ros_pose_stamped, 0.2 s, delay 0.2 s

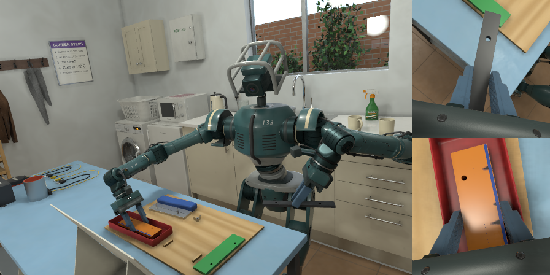R 549 -307 35, 4 51 -86, 100 -8 0, 52. L 436 264 187, 17 -51 -84, -95 -33 0, 23. Base. Camera 1192 503 599, -79 -56 -25, -55 83 -11
right_pose: {position: {x: 0.5488, y: -0.3072, z: 0.0346}, orientation: {x: -0.708, y: -0.655, z: -0.193, w: 0.181}}
right_gripper: {position: 0.0517}
left_pose: {position: {x: 0.4358, y: 0.2636, z: 0.1874}, orientation: {x: 0.782, y: -0.557, z: 0.228, w: 0.163}}
left_gripper: {position: 0.0230}
base: {forward: 0.0000, left: 0.0000, turn_left: 0.000}

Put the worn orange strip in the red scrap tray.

right_pose: {position: {x: 0.5489, y: -0.3071, z: 0.0300}, orientation: {x: -0.708, y: -0.655, z: -0.192, w: 0.181}}
right_gripper: {position: 0.0667}
left_pose: {position: {x: 0.4356, y: 0.2637, z: 0.1877}, orientation: {x: 0.782, y: -0.557, z: 0.228, w: 0.163}}
left_gripper: {position: 0.0097}
base: {forward: -0.0001, left: 0.0000, turn_left: 0.000}
